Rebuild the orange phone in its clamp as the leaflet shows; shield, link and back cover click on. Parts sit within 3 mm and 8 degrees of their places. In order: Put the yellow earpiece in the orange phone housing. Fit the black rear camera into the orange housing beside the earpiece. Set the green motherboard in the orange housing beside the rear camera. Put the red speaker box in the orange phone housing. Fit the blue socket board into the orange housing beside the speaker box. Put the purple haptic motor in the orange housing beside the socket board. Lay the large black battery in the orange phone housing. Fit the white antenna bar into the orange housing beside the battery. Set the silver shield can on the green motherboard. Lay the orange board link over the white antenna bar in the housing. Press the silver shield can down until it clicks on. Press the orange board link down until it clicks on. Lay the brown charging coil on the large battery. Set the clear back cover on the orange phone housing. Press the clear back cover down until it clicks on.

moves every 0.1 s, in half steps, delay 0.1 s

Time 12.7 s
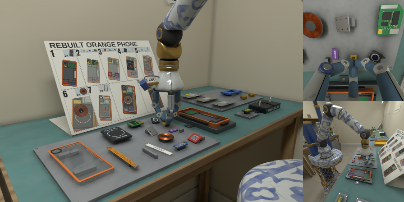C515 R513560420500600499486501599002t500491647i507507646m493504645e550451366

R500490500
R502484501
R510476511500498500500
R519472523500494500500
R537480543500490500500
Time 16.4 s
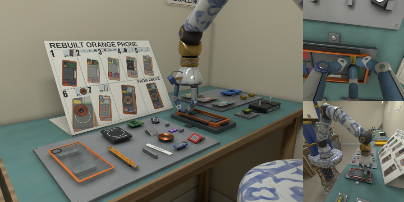C515 R531559442500600499473501596012t500485647i512507646m488507646e558456377

hold
R501492498
R499484497t500497500i503501500m497502500
R491476495504500500500
R479472488510500503500
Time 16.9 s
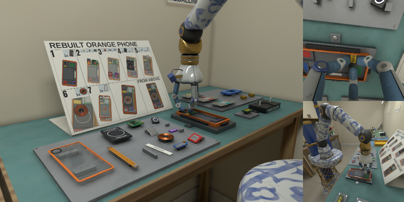C515 R530557441500600500473500596017t500483647i514508646m486508646e558455377

R462480475516500505500
R446490466524500507500
R432496457529500510500
R428500453531500511500
R432502455529500510500
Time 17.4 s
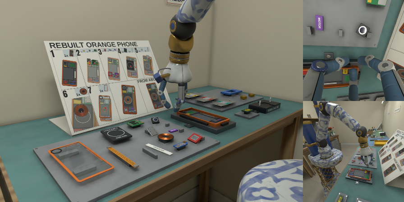C515 R517554433493598520474478594021t500482647i516509646m484509646e556447364

R437504460527498509500
R454510475520498505500
R471514490511500504500
R487514499505500503500
R496510502
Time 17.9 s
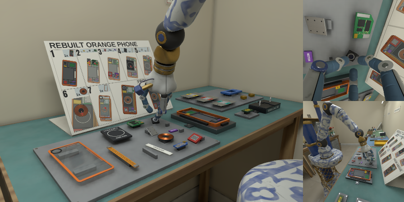C515 R504556426487592538475460588021t500482647i516509646m484509646e548445353

hold
hold
hold
R502506501
R501510503
R500512504
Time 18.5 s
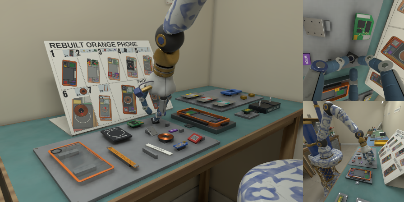C515 R503558427487591538475459588021t500482647i516509646m484509646e547446354

R500512504
R500510504
R500508504
R501506503
R499504502
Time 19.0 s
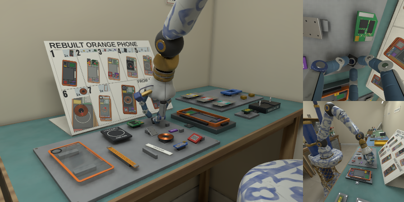C515 R503561428487591538475460588021t500482647i516509646m484509646e546447355

hold
hold
Rt500502500i498499500m502499500
Rt500504500i496498500m504498500
Rt500504500m501499500
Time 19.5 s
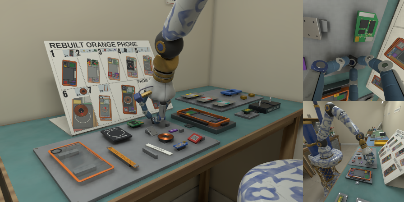C515 R503561428487591538475460588020t500483646i516509646m484509646e545448356

Rt500505500i500501500m499500500
Rt500502499i497498498m504498498
Rt500504497i493496496m508495496
hold
hold
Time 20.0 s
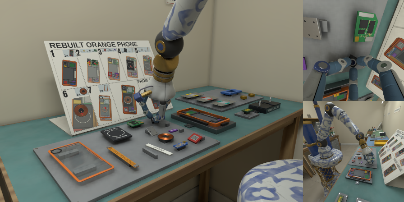C515 R503561428487591538475459588014t500486646i514507646m486508646e545448356

hold
R500500500
R501498498
R502492497
R503484495498500499500
R509476493497498498500
R514470499495496497500
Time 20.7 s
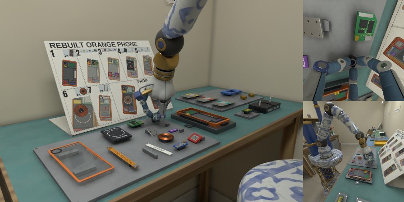C515 R504559427487592538475460588015t500486645i514507646m486507646e547447355

R527476514491490492500
R535486528484484488500
R542492539480478486500
R545496545478476487500
R547498547476476486500
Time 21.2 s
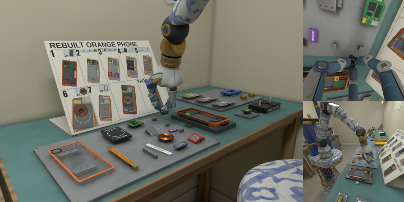C515 R511554432491596526461473588015t500486645i514507646m486507646e554446361

R547498547477474488500
R542500543478476489500
R539502540480480490500
R528506528485484494500
R519512516492490498500
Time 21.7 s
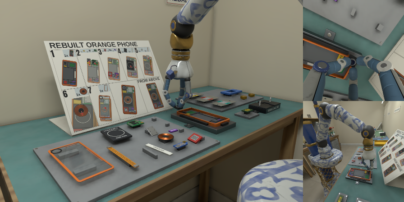C515 R523554443499600504440496580015t500486645i514507646m486507646e559455377

R508512507497496498500
R501508503
hold
hold
hold
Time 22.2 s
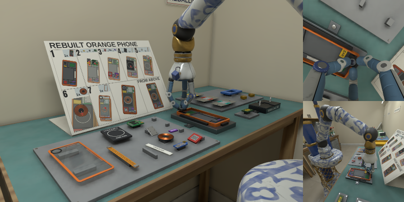C515 R526556446500600499436501577015t500486645i514507646m486507646e559458381

R504502498
R506506494
R503506495
R500506500
R499506502
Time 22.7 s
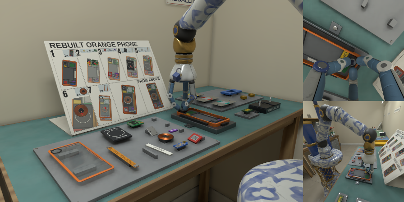C515 R526557445500600500436500577015t500486645i514507646m486507646e559458380

R497506501
R498504499
R500502500
hold
R500500500
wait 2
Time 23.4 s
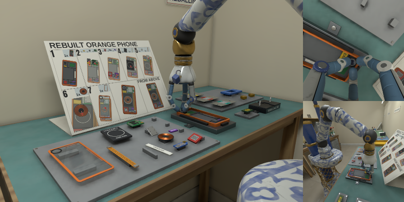C515 R526559445500600499436500577015t500486645i514507646m486507646e559458381

Rt500503499i494498498m505498498
R500500500t500499500i498500499m502500499
Rt500496501i502502501m498502501
Rt500494501i504503501m496503501
hold
Ri504503501
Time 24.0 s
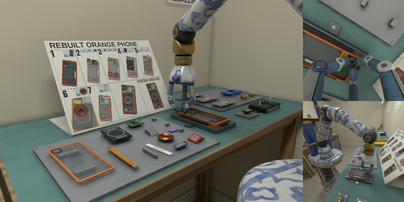C515 R526559445500600500436500577021t500481646i515509646m484509646e559458381

Ri504502501
Ri503502501
Ri503502501
Ri500501500
Ri499499500
R500496500m499501501
R500490500
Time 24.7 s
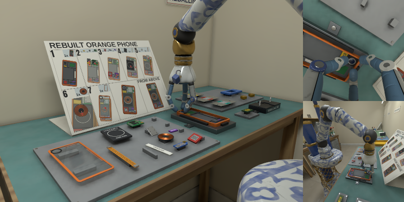C515 R526559445500600500436500577024t500480646i518511647m483510646e559458381

R495482497t500494500i505503499m494503500
R485476491t500492501i506504500m494503500
R466480480
R446488470t500497500m497502500
R430494461
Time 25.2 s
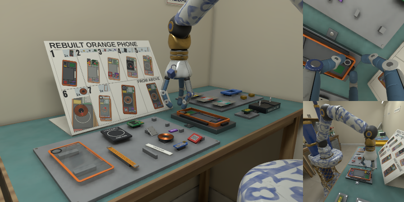C515 R521554442500600500436500577037t500473647i523513647m477513647e558457379

R420498455
R417500453
R417500453
R420500455
R423502457499498502500
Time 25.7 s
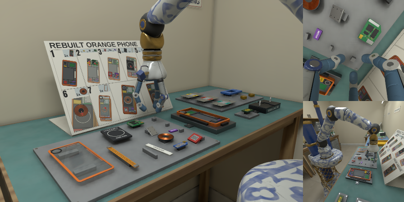C515 R496553428501600500436501577039t500473647i523514647m476514647e546458373

R439506466
R460508476
R478512487
R491510495
R500506500
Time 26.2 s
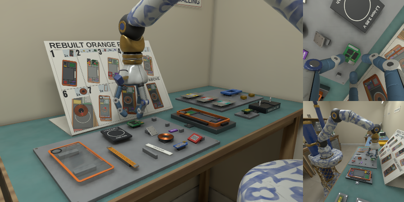C515 R486556422500600499436501577039t500473647i523514647m476514647e541461371

hold
R500500500
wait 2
R500504500
R501510498
R501512498
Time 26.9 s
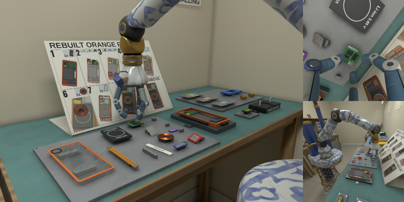C515 R486557422500600499436501577039t500473647i523514647m476514647e541461371

R503512499
R503512499
R500510500
R500506500
R500502500
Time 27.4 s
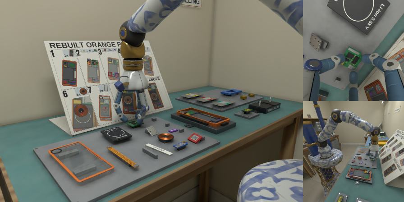C515 R486560421500600499436501577039t500473647i523514647m476514647e540462372

hold
Rt500502500i497498500m503498500
Rt500505500i496497500m505497500
hold
R500502500t500501500i497498499m503498499
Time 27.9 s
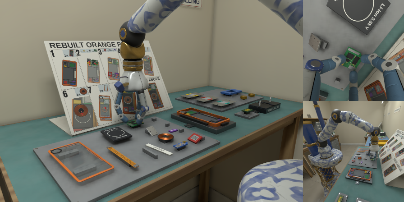C515 R486560421500600499436501577033t500476646i521512647m478513647e540462372

Rt500504498i493496497m506496497
Rt500505498i492496497m507496497
hold
Ri492496497
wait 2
R500500500
R500496500
R500490500
R502484501
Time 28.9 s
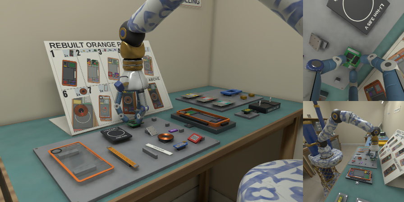C515 R486559421500600499436501577032t500475646i521512647m479512647e540462372

R510476506
R521470512
R542478523
R563490535
R576494545
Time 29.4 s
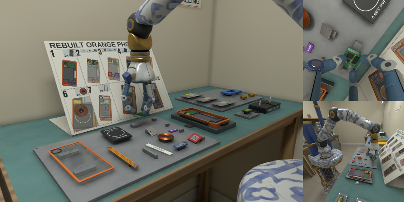C515 R493554426500600499436501577032t500475646i521512647m479512647e544459372

R581498548
R582500549501500498500
R584500550
R586498551
R584498550500502500500
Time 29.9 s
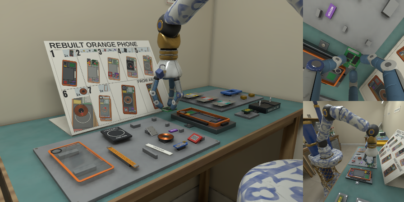C515 R516553439500600499436500577032t500475646i521512647m479512647e554457377

R578500544
R570504539
R550510530
R529514517
R512512507
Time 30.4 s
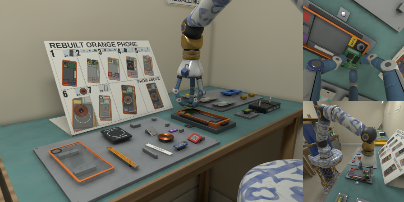C515 R534555450500600499436500577032t500475646i520512647m479512647e563458382

R503508502
R500504500
hold
hold
R499502497500504500500
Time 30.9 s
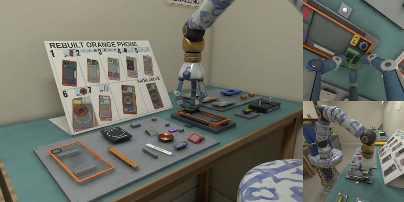C515 R535557451500600499436500577032t500475646i520512647m479512647e563459383

R499506497500508500500
R501506498
R500506500
R500504500
R501502503
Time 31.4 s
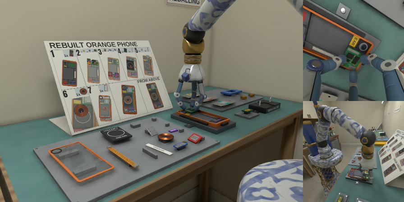C515 R535558451500600499439500579032t500475646i520512647m479512647e563459383

hold
R500502500
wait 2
R500500500
Rt500503499i495497498m505498498
Rt500499500i501500499m500501499
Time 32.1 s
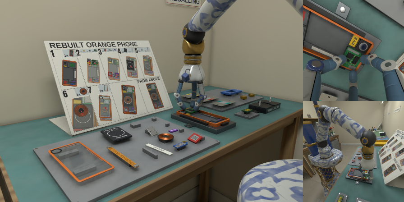C515 R535558451500600499439500579032t500475646i520512647m479512647e563460384

Rt500496500i504502500m497503500
Rt500496500i505503500m496503500
hold
hold
Ri502501500
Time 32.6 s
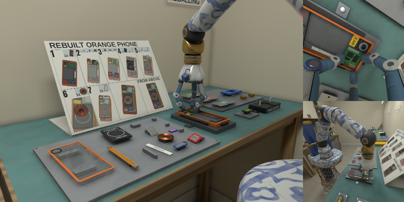C515 R535558451500600499439500579042t500471647i525515646m475515646e563460384

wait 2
R500494500i500500501
R499486497500498500500t500503500i498499500m502499500
R497478486501490498500t500505500i496497500m504497500
R494476471503480495500t500505500i495497500
R488484442504460489500t500504500i495497500m504497500
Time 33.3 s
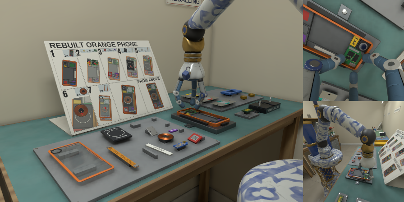C515 R534556450500600500437500577038t500474647i524514647m477514647e563458382

R482492417506442482500t500505499i494497498m506497498
R478496403503432479500t500514494i483490491m517490491
R476500395501426475500t500500501i499500500m500500501
R476502392499426474500t500496502
R477500391496426472500i508505504m492505504
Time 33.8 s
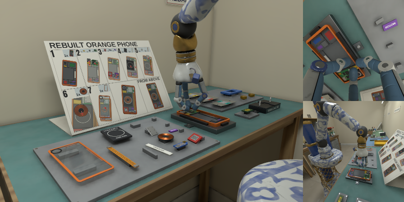C515 R530554427514599509406511533011t500485644i511506642m489506642e560447367

R477500391493426468500
R476502395492430467500m499501500
R478504403490436471500
R485508416489444472500
R492514447491462480500
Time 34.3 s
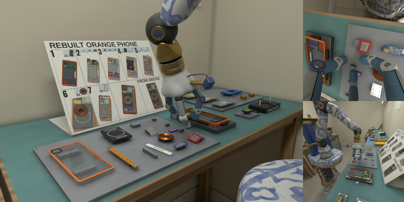C515 R525554398532593520414537466028t500478647i519511646m481511646e556441353

R500520472494480490500
R506518490496492495500
R504512500
hold
hold
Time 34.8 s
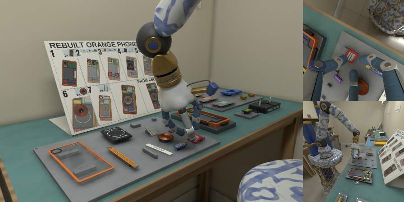C515 R525558390537590523426543448028t500478647i519511646m481511646e553443352

hold
R503504502502500501500
R508508502
R508510502502500501500
R508512502
R505510503
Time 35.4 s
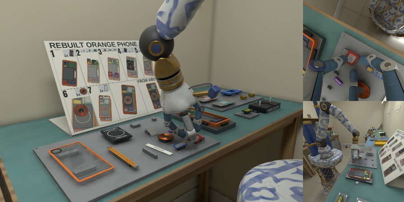C515 R526560391536590524426543449028t500478647i519511646m481511646e552443353

R503508502
R503506502
hold
hold
Rt500503499i498499500m502499500
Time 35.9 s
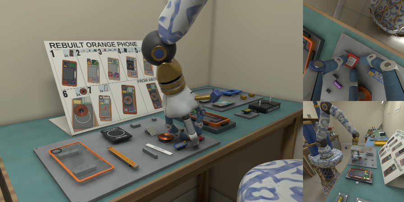C515 R527562392536590524426543449028t500478647i519511646m481511646e552443353

Rt500506499i496498500m504498500
Rt500505500
R500502500t500504500i496498500m504497500
Rt500501499i499499499m502498499
Rt500504498i495497497m506496497
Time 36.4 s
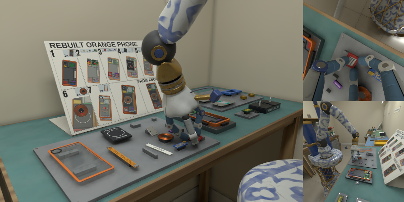C515 R527562392536590524426544449021t500482647i516510647m484510647e552443353

R502502501t500505497i494496496
Ri494497497
hold
Rt500505498
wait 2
R500498500
R498496499
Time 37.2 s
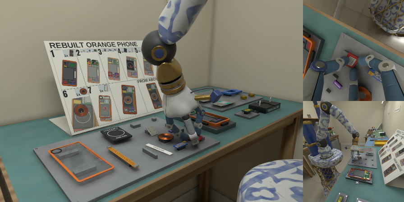C515 R527562392536590524426543449021t500481646i516509646m484510646e552443353

R497490498
R495484497
R496474500499500502500
R501468510496498507500
R521472531490496513500
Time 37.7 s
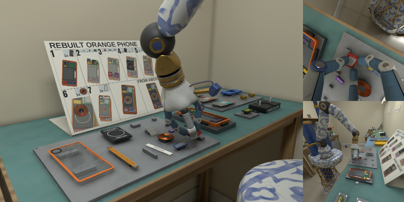C515 R526557392535591524426542448021t500481646i516509646m484510646e554442352

R543480556484496519500
R559490573480496525500
R566494581480494530500
R566496581481492528500
R561500574483492525500
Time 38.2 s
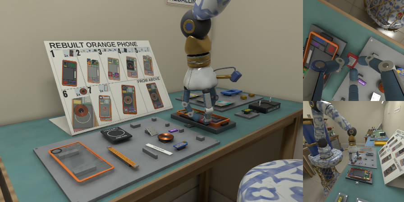C515 R539554409513599508422515440021t500481646i516509646m484510646e568439355

R544506552489494519500
R527510533493496512500
R512512514497498505500
R502510504
hold
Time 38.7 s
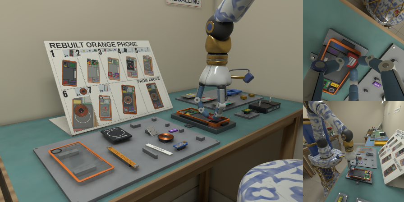C515 R547556419500600500423500436021t500481646i516509646m484510646e577441364

hold
hold
R502502501
R501504503500498500500
R499506502
R500506500
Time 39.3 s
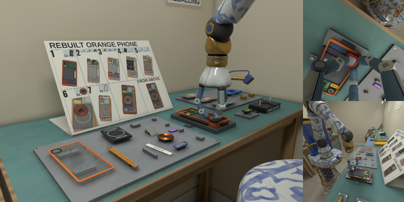C515 R547557419500600500424500436021t500481646i516509646m484510646e576442364

R501504498
R501504498
R499502497
hold
R500500500
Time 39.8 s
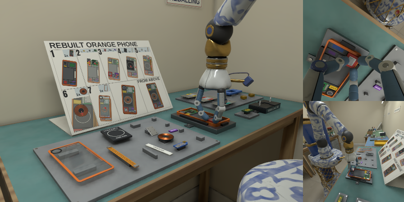C515 R547558419500600500424500435021t500481646i516509646m484510646e576442365

R500502500
hold
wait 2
Rt500504498i495497497m505497497
Rt500501499i499499499m502499498
Rt500497500i503501500m498501500
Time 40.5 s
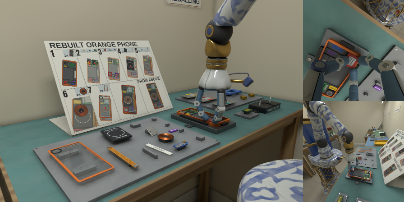C515 R547558419500600500424500435021t500481646i516509646m484510646e576442365

Rt500496501i504502501m496502501
Rt500496501i504503501
hold
Ri501501500
hold
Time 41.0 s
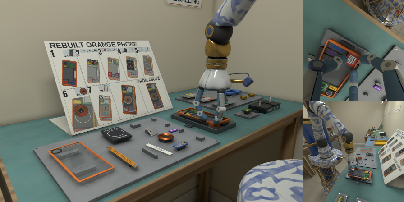C515 R547558419500600500424500435030t500477647i520512647m480511647e576442365

hold
R500492500
R501486498499502502500t500504500i498499500m503498500
R495480492499510502500t500505500i496498500m504498500
R485478482500522500500t500502499i499499499m502499499
R471484466500540500500t500509496i488493495m512493494
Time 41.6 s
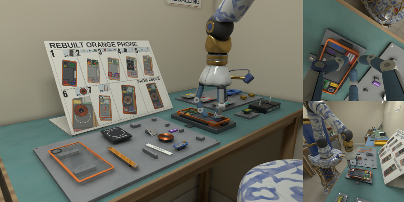C515 R546555418499600500420499440024t500481647i518511647m483510647e577441363

R462492454500558500500t500501500i498499500m501499500
R455496447500570500500
R450500443498574499500
R450500440497576501500
R450500440499576502500
